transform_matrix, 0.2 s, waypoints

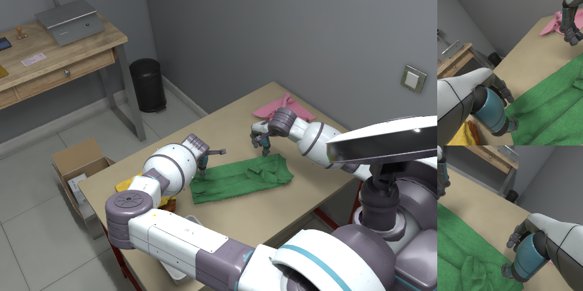R 702 -304 112, -1 0 -100, 97 -26 -1, 39, tips 21 28 153, 30 88 154, 6 88 155. L 787 -58 101, -3 0 -100, -87 49 3, 36, tips 21 -30 153, 30 -86 155, 6 -86 154. Base. Camera -140 536 1307, 57 -42 -70, -63 -77 -5
right matrix: 0.258 0.966 -0.010 0.702 0.966 -0.258 0.000 -0.304 -0.002 -0.010 -1.000 0.112; gripper: 0.039; thumb: 0.021 0.028 0.153; index: 0.030 0.088 0.154; middle: 0.006 0.088 0.155
left matrix: -0.492 -0.870 -0.029 0.787 -0.870 0.492 0.004 -0.058 0.010 0.027 -1.000 0.101; gripper: 0.036; thumb: 0.021 -0.030 0.153; index: 0.030 -0.086 0.155; middle: 0.006 -0.086 0.154
base: 0.000 0.000 0.000

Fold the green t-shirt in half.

right matrix: 0.134 0.991 -0.008 0.678 0.991 -0.134 0.008 -0.307 0.006 -0.009 -1.000 0.114; thumb: 0.022 0.029 0.153
left matrix: -0.568 -0.823 -0.022 0.781 -0.823 0.568 -0.004 -0.080 0.016 0.015 -1.000 0.107; middle: 0.006 -0.086 0.155
